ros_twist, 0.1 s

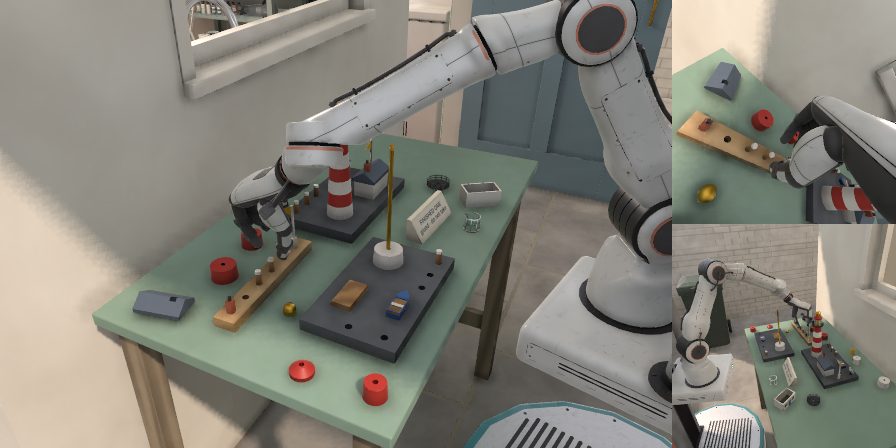R 627 346 82, 6 -20 -98, 99 10 4, 24, tips 21 35 177, 22 98 178, 9 62 106, -14 57 94, -31 56 85. Base. Camera -68 939 666, 57 -64 -51, -76 -65 -2

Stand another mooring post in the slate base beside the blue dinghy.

twist: {linear: {x: 0.007, y: 0.008, z: -0.060}, angular: {x: 0.00, y: 0.00, z: 0.00}}
gripper: {position: 0.023}
thumb: {thumb_x: 0.000, thumb_y: 0.000, thumb_z: 0.000}
index: {index_x: 0.000, index_y: 0.000, index_z: 0.000}
middle: {middle_x: 0.000, middle_y: 0.000, middle_z: 0.000}
ring: {ring_x: 0.000, ring_y: 0.000, ring_z: 0.000}
little: {little_x: 0.000, little_y: 0.000, little_z: 0.000}
cmd_vel: {linear: {x: 0.000, y: 0.000}, angular: {z: 0.00}}
